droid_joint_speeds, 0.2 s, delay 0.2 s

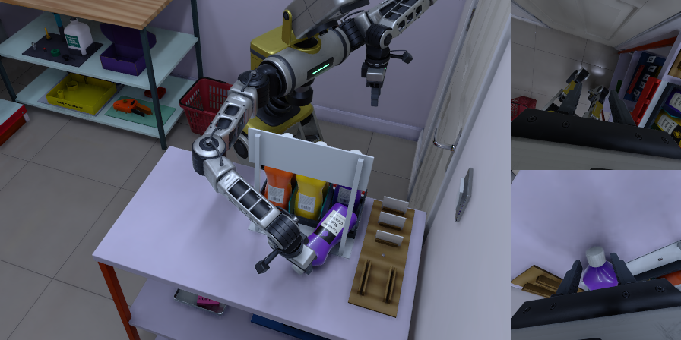R joints 90 68 -93 67 -69 88 83, 464 -447 39, -1 34 -94, -100 -9 -3, 53. L joints 138 33 -103 134 -57 79 122, 261 102 173, 12 7 -99, 49 -87 0, 50. Torso joints 363. Base. Camera 904 -1009 1103, -51 48 -72, 68 73 0

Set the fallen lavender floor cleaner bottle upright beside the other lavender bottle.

[-0.08, -0.03, -0.02, -0.01, 0.01, -0.10, -0.02, 0.52, 0.00, 0.00, 0.00, 0.00, 0.00, 0.00, 0.00, 0.55, 0.000, 0.000, 0.000, 0.00]
